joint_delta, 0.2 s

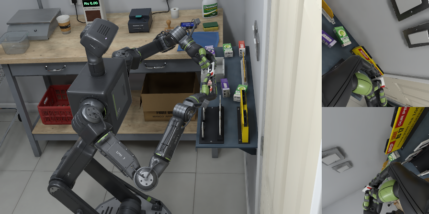R joints 50 22 -46 113 58 -33 151, 477 101 235, 4 84 54, 62 40 -68, 3, tips 15 36 125, 24 52 126, 7 55 126, -10 43 56, -22 42 50. L joints 70 64 -39 129 74 -67 149, 471 153 257, 42 -90 -12, -66 -40 63, 0, tips 15 -38 124, 24 -52 125, 6 -53 125, -10 -41 57, -21 -40 52. Torso joints 411. Base. Camera 707 -1403 1188, -24 78 -58, 97 22 -10

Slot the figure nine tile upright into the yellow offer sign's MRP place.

R500500500500500500500521t500486499i499519499m500513499r500498504l500498504 Lt501490496i499504499m500505498r499499499l500499499
